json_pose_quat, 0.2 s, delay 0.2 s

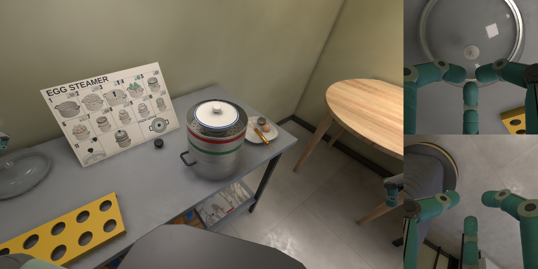R 349 -343 218, 0 -1 -100, -36 -93 1, 30, tips 0 -23 146, 20 12 146, -20 12 146. L 300 764 125, 0 -1 -100, 72 -69 0, 12, tips 0 14 132, 12 -7 132, -12 -7 133. Base. Head 14 44. Camera 103 21 570, 70 17 -70, 24 -97 0
{"right": {"position": [0.349, -0.343, 0.218], "rotation": [0.003, 0.983, -0.182, 0.000], "gripper": 0.030, "thumb": [0.000, -0.023, 0.146], "index": [0.020, 0.012, 0.146], "middle": [-0.020, 0.012, 0.146]}, "left": {"position": [0.300, 0.764, 0.125], "rotation": [0.003, 0.920, 0.393, -0.001], "gripper": 0.012, "thumb": [0.000, 0.014, 0.132], "index": [0.012, -0.007, 0.132], "middle": [-0.012, -0.007, 0.133]}, "base": [0.000, 0.000, 0.000], "head": [0.243, 0.769]}

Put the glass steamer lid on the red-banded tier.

{"right": {"thumb": [0.000, -0.024, 0.146], "middle": [-0.020, 0.012, 0.147]}, "left": {"position": [0.300, 0.763, 0.074], "thumb": [0.000, 0.015, 0.132], "middle": [-0.012, -0.007, 0.132]}}
